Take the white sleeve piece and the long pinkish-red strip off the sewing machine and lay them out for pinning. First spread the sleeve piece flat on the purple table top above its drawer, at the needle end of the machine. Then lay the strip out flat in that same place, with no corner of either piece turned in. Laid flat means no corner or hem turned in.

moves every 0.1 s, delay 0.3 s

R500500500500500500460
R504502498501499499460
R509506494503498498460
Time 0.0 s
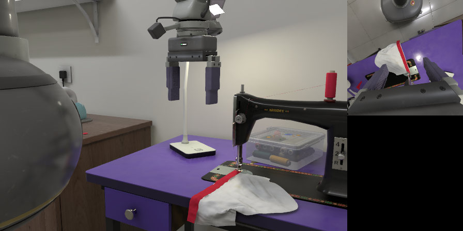C508 R510515421500600500427500569094e479381397

R519514487506495495500
R530522479509492493500
R538528474512489491460
R542530472513489490477
R537526476512490491500
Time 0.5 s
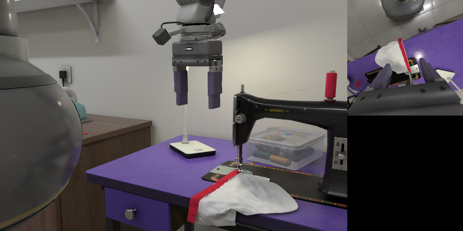C508 R517521416506600507422500563044e486383393

R528519482509492493500
R516511490506495496500
R507504495
R502501499
hold
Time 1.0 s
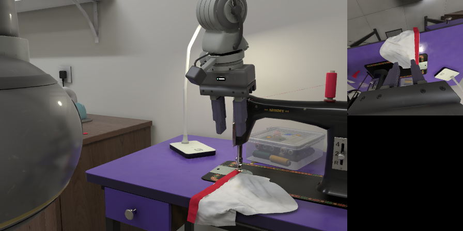C508 R530530407514596522415500553031e505393374

hold
R500501500
R501505502
R504511505
R508520511
R511529516
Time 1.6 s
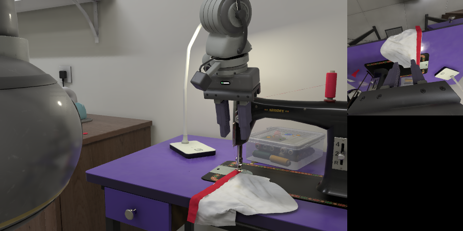C508 R531531407514596523415500553031e506394373

R513536520499500500500
R514539521
R514539521
R513538519500500500500
R510535514
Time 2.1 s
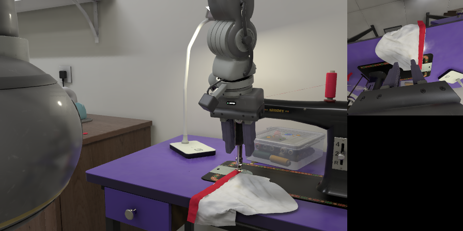C508 R536546415514597522415500553031e511407380

R506531509500500500500
R503525504
R501520501
R500515500
R500512500
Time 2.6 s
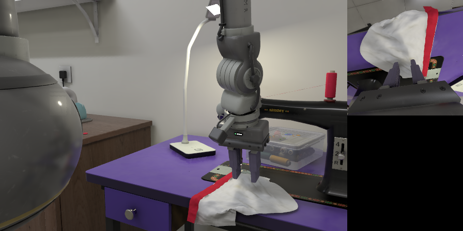C508 R540560420513597522415500553031e515422386

R500508500
R500506500
hold
hold
hold
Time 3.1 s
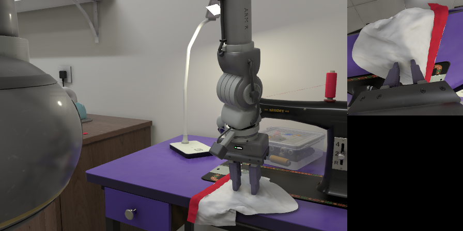C508 R540564420514597522415500553031e516427387

R498503501500500500490
R496503502500500500490
R494503503500500500490
R493503503
hold
R498503501500500500490
R498503501500500501490
